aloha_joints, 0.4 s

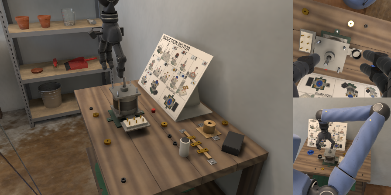R joints 127 23 -113 119 -67 26 79, 629 -25 215, 0 0 -100, -26 96 0, 85, tips 0 -57 177, 15 51 178, -15 49 178. Torso joints 625. Base. Camera 481 -882 542, 28 84 -47, 95 -31 0
[2.220, 0.397, -1.976, 2.069, -1.175, 0.453, 1.371, 0.55, 0.000, -0.057, 0.177, 0.015, 0.051, 0.178, -0.015, 0.049, 0.178, 0.625, 0.000, 0.000, 0.000]

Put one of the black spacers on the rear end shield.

[2.193, 0.295, -1.940, 2.169, -1.097, 0.393, 1.176, 0.34, 0.000, -0.041, 0.167, 0.015, 0.031, 0.160, -0.015, 0.029, 0.160, 0.625, 0.000, 0.000, 0.000]
